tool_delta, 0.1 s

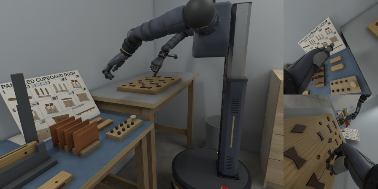R 92 229 1386, -36 92 14, -39 -2 -92, 6, tips 15 30 124, 16 60 125, 7 44 68, -10 41 61, -21 40 56. L -122 160 864, 0 100 0, 95 0 -30, 0, tips 64 -96 80, 23 -81 105, 5 -84 111, -13 -78 106, -32 -69 91. Base. Camera 1133, -1 27 96, 100 5 0

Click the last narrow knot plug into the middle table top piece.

R508499502489472479494t501503499i501496499m500500499r500500500l500500500 L500500500500500500500t499500500i500500500m500500500r500500500l500499501 B500500500
